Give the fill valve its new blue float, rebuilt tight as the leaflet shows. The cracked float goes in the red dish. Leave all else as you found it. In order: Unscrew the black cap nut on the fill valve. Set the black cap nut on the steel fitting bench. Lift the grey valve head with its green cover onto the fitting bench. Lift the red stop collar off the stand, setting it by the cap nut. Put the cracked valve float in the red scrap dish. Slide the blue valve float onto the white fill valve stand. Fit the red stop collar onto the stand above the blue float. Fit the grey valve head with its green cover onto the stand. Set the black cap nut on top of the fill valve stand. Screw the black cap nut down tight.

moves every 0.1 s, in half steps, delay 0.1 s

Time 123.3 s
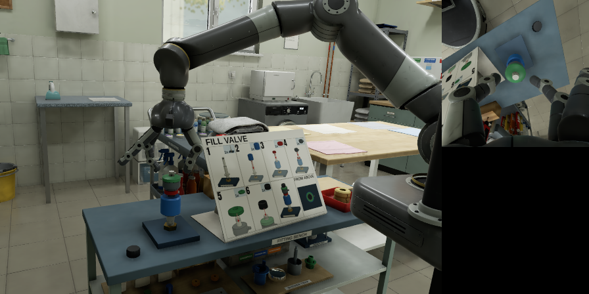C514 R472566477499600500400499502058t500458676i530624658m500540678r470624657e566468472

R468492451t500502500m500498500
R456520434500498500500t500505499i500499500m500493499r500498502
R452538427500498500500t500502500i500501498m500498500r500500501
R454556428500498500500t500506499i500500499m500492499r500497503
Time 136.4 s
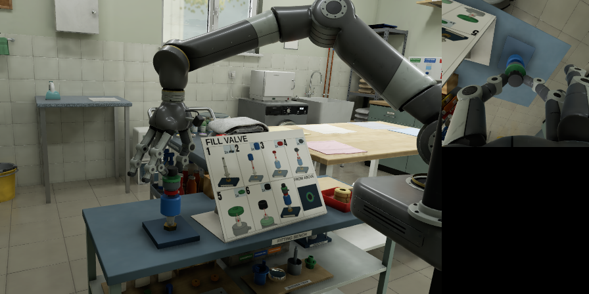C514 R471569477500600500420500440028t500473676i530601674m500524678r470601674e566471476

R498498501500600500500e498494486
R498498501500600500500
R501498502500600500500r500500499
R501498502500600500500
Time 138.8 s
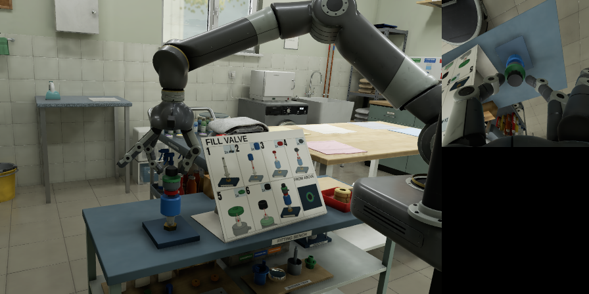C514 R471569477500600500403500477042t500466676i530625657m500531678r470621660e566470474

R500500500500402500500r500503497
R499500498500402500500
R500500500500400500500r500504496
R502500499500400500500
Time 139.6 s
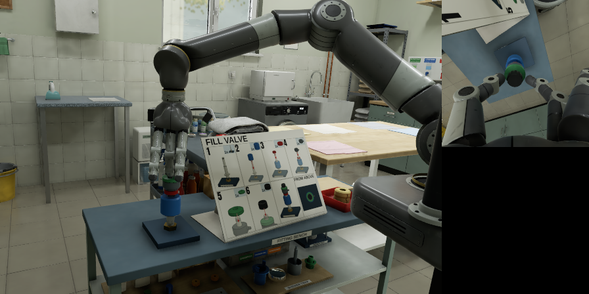C514 R472569477500600500511500401042t500466676i530625657m500531678r470624657e567473481

R501500502500424500500m500495500
R500500500500466500500t500506500m500495500
Rt500502500m500495500
R502500499500500500500m500499500
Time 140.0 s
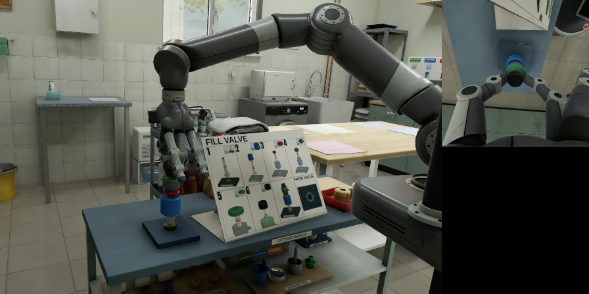C514 R472569478500600499553500415031t500472676i530625657m500526678r470621660e567475483

Rt500505498i500499501m500493497r500502498
Rt500510497i500495504m500486495r500499501
R500500500500524500500t500513495i500491508m500482493r500495504
R500500500500564500500m500483494r500493506
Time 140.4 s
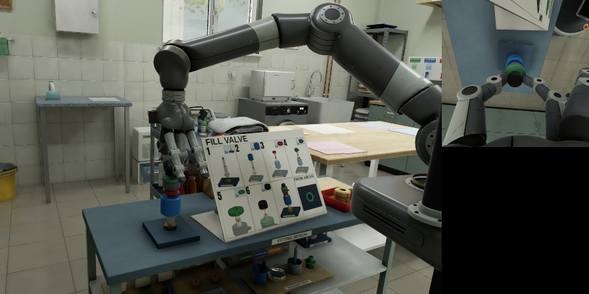C514 R472569478500600500546500411028t500473676i530620661m500524678r470619662e567475483

R499498498500592500500t500512496i500492506m500483494r500492506
R499498498500600500500i500492506r500493505e496492489
R500498500500600500500i500492506r500495503
R500498500500600500500i500492505
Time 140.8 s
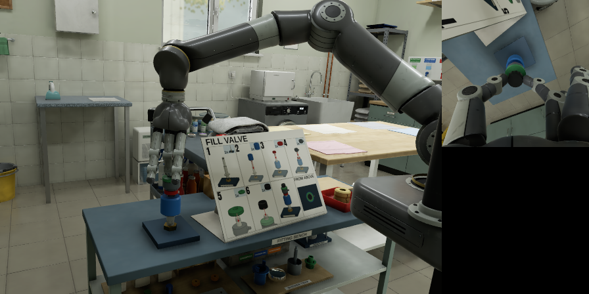C514 R472569477500600500475500403027t500473676i530611668m500524678r470607671e567473480

R500498500500598500500i500496503r500501499
R498498501500600500500
R498498501500600500500i500498501
R498498501500598500500i500500499
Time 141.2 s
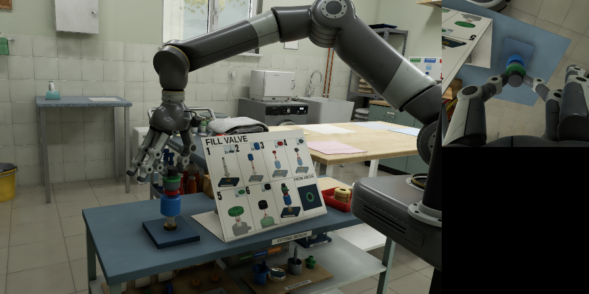C514 R472569477500600500414500449027t500473676i530607671m500524678r470603673e566471476

R501498502500598500500e498492486
R501498502500600500500
R501498502500600500500
R501498502500600500500
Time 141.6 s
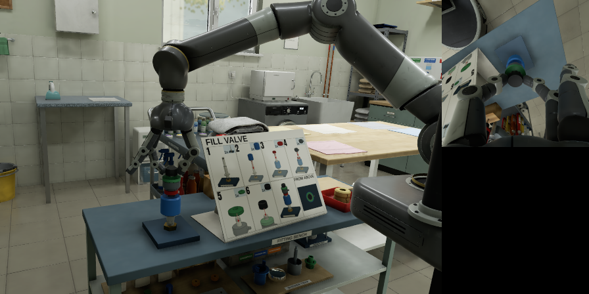C514 R471569477500600500403500523028t500473676i530602674m500524678r470603673e565469472

R501498504500600500500
R501498504500598500500
R501498502500598500500t500506498i500503498m500491497r500503499
R503498501500600500500t500501500i500501500m500500501r500501500e497494484
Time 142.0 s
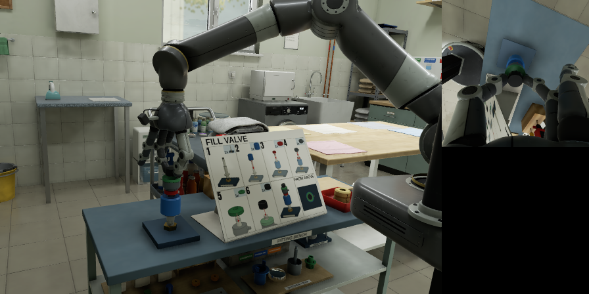C514 R471569477500600499446501584028t500473676i530601674m500524678r470603673e564467467

R503498501500578500500t500499500m500502500
R503498501500536500500t500497500m500503500
Rt500497499m500504499
Rt500496500i500507496m500504500r500507496
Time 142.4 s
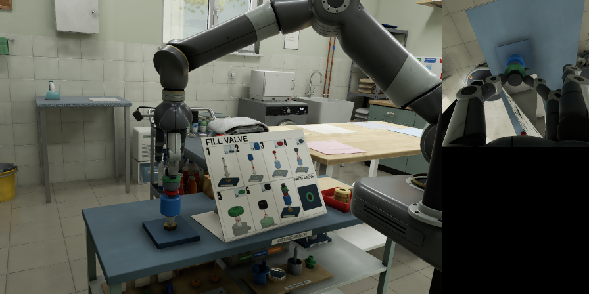C514 R472569478500600499479500598034t500470676i530602674m500527678r470602674e564466465

Rt500496500i500513491m500504500r500513492
R500500500500496500500i500511492r500517487
R500500500500464500500i500510493r500512491
R500500500500424500500i500512491r500507494
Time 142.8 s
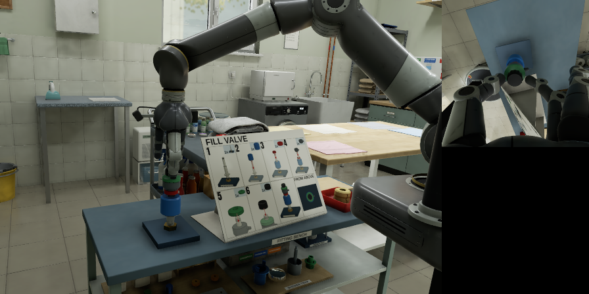C514 R472569478500600500467500594041t500467676i530614666m500531678r470614666e564467466

R500500500500406500500i500510492r500505496
R502500499500402500500r500505496
R502500499500400500500i500504496r500506495
R500500500500400500500
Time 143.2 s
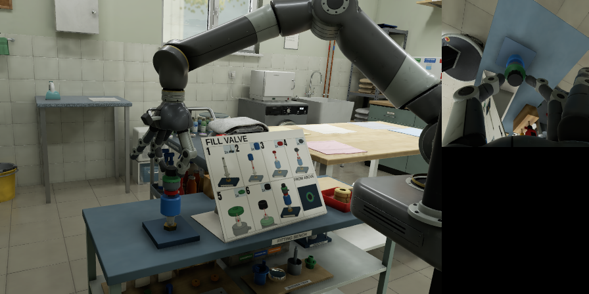C514 R472569478500600500416500555041t500466676i530623659m500531678r470618663e565468469

R500500500500400500500r500505496
R500500500500400500500i500504496r500505496e505510523
R502500499500402500500i500503497r500505496
R502500499500402500500
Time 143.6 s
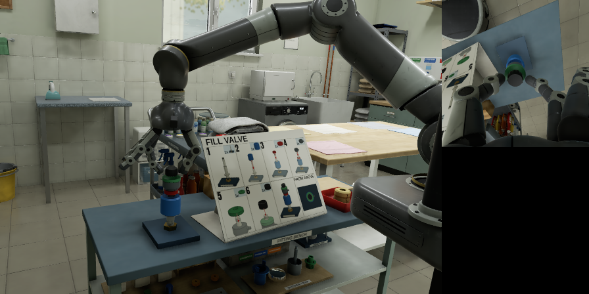C514 R471569477500600500402500481041t500466676i530621660m500531678r470623659e566469474

R500500500500400500500
R500500500500402500500i500503497
R500500500500402500500
R501500497500402500500i500503497e504512520
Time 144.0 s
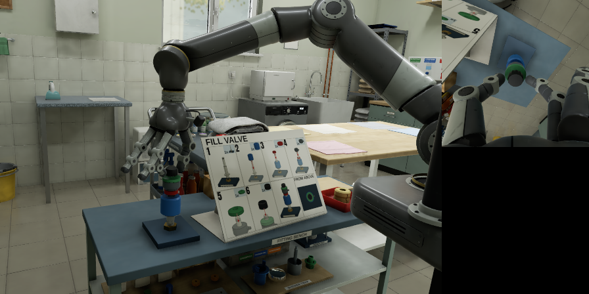C514 R472569477500600500443500418041t500466676i530619662m500531678r470625657e566471478

R502500499500402500500i500503497
R503500501500400500500t500503500i500506495m500498500
R500500500500400500500t500505500m500496500
R500500500500404500500m500496500
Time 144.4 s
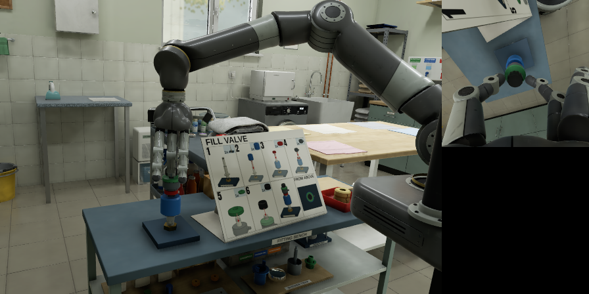C514 R472569477500600500517500401040t500467676i530620661m500531678r470625657e567474482

R500500500500436500500t500505500m500496500
R500500500500476500500t500505500m500496500
Rt500505500m500496500
Rt500499500m500496500
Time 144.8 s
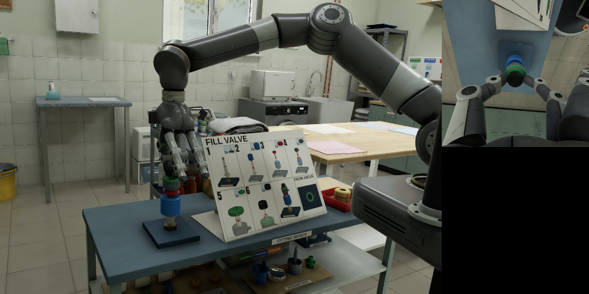C514 R472569478500600500553500415030t500472676i530624657m500526678r470625657e567475483

R502500499t500504499m500495499r500499501
R502500499500504500500t500508497i500496503m500489496r500495505
R500500500500536500500t500513496i500492507m500484494r500493506e500500500
R500500500500576500500i500490508r500492507
R500500500500596500500t500513496i500492506m500484495r500490507
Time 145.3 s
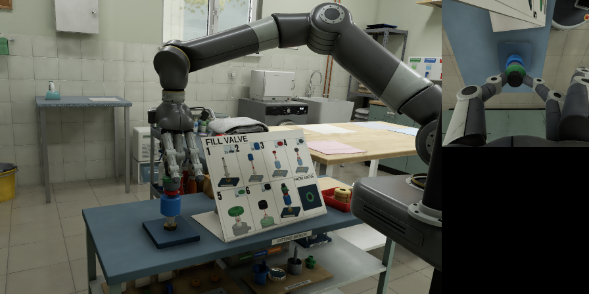C514 R472569477500600499526499403028t500473676i530616664m500524677r470617664e567475483

R500498500500598500500i500493505r500493505
R500498500500600500500i500493505r500494504
R500500500500600500500i500493504r500492505
R498498501500600500500e498494486
